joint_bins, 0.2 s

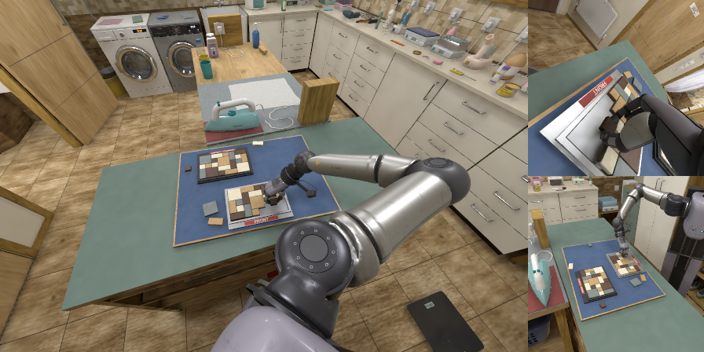R joints 80 124 70 119 121 44 106, 252 -373 38, 0 0 -100, 70 72 0, 11, tips 13 24 104, 13 56 105, 6 38 53, -8 36 47. Torso joints 828. Base. Head -57 52. Camera 90 -66 633, 34 -51 -79, -84 -55 0

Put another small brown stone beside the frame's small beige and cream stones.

128 127 126 127 128 127 127 0 128 128 128 128 128 128 128 128 128 128 128 128 128 128 128 128 128 128
